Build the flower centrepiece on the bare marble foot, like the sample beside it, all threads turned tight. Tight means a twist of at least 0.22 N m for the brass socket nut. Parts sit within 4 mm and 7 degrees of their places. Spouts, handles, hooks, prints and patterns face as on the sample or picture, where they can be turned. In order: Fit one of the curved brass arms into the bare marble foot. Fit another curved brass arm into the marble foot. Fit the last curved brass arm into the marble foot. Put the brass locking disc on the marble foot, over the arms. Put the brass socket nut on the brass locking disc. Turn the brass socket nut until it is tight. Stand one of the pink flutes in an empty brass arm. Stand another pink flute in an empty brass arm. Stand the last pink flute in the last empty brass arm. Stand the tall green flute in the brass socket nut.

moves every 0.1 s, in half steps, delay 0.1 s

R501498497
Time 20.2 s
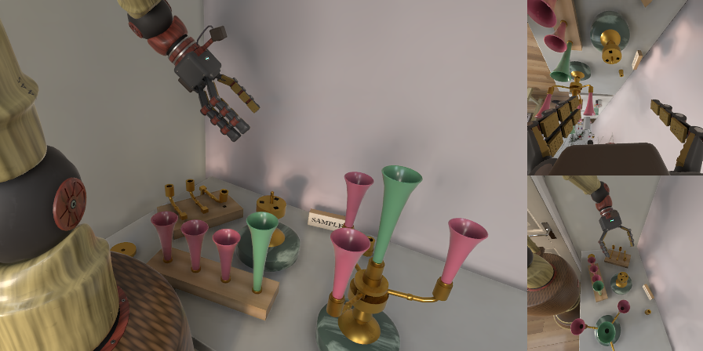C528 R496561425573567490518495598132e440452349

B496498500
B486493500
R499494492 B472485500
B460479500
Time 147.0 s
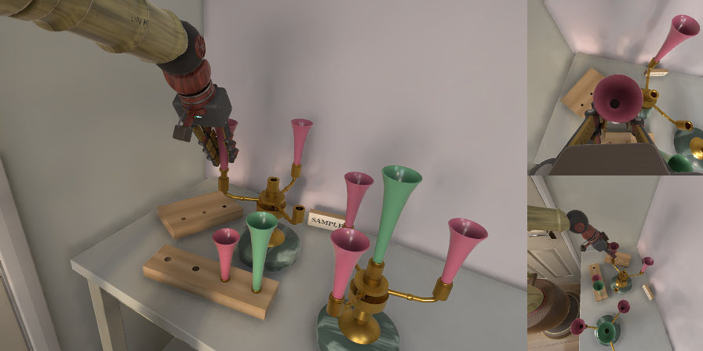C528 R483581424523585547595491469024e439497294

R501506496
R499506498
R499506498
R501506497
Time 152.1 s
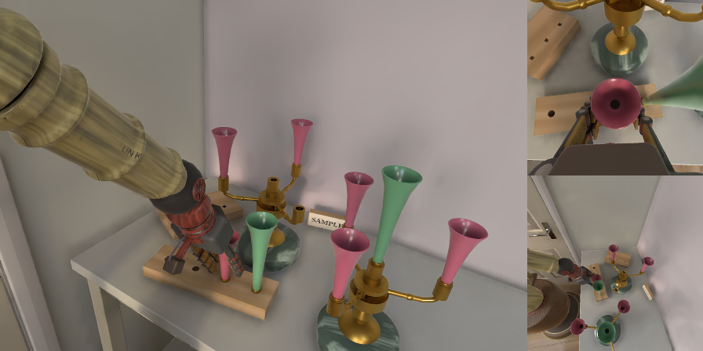C528 R488627388524588540590495456046e437501287

hold
R501496497500500500477
hold
hold
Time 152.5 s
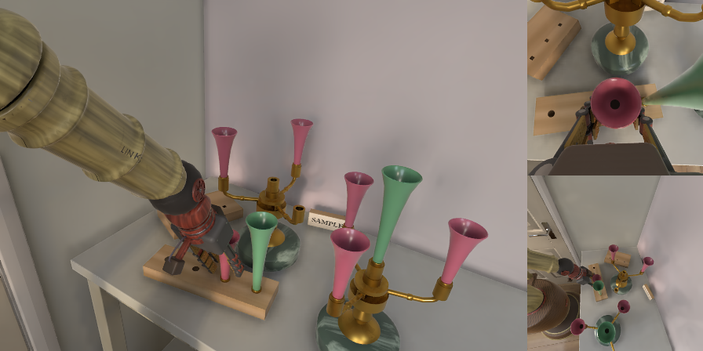C528 R488627388524588540590495456046e437501286

R499498498
hold
hold
hold
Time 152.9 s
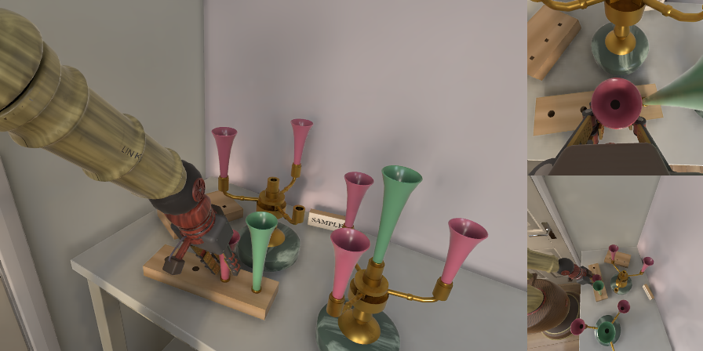C528 R488627388524588540590495456028e437501287

hold
hold
hold
R499496498501500502492
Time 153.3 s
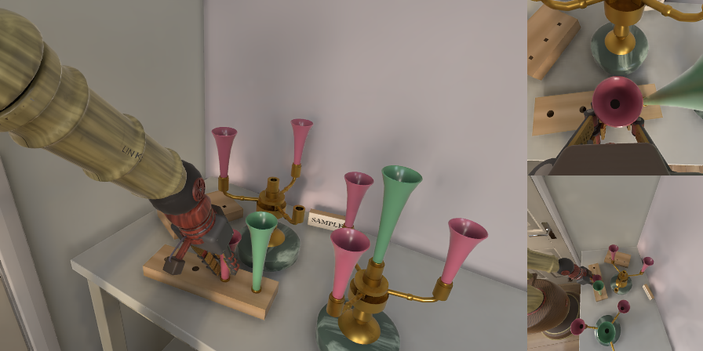C528 R488627388525588540590495456025e437501287

hold
hold
R499496498502500499500
hold
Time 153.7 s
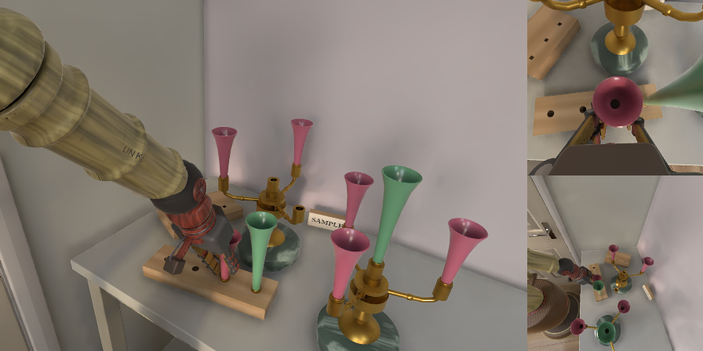C528 R488627388524588540590495456025e437501287

hold
R499496498500500500504
hold
hold
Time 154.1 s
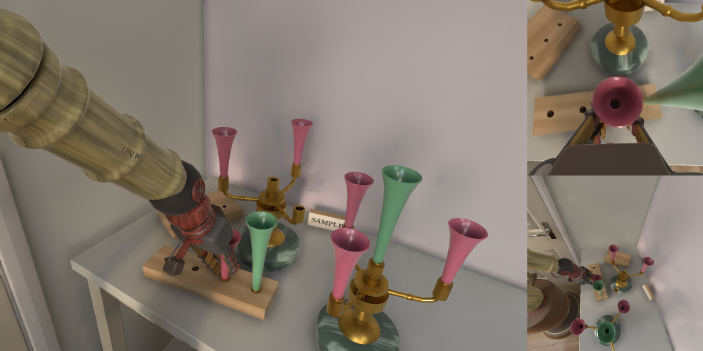C528 R488627388525588540590495456025e437501286

hold
hold
hold
hold
R499476498501500502500
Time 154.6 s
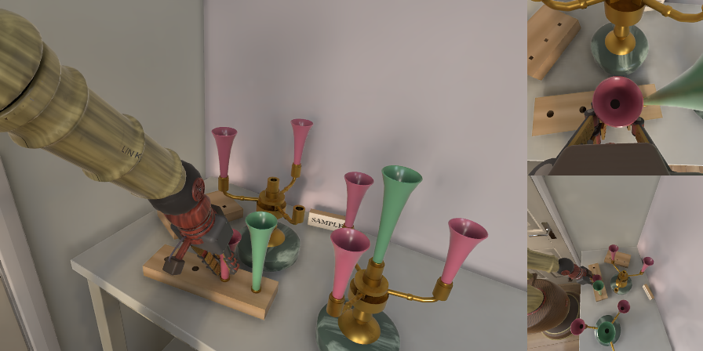C528 R488627388525588540590495456025e437501286

R499456498
R500436500
R501426504
R505414515500502500500
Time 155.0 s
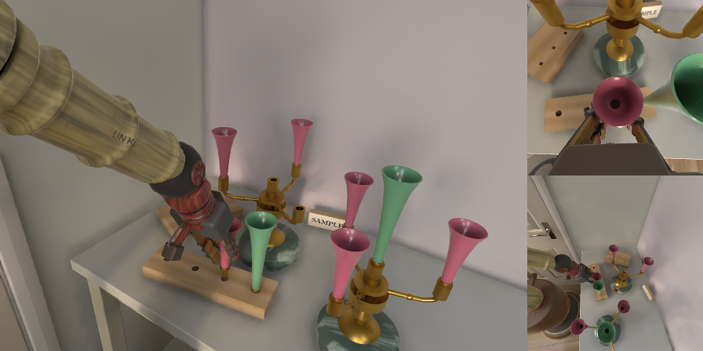C528 R488618388524588540590496456025e435500282

R509404527500506500500
R512400536499508498500
R511400541499508498500
R513402540500506500500
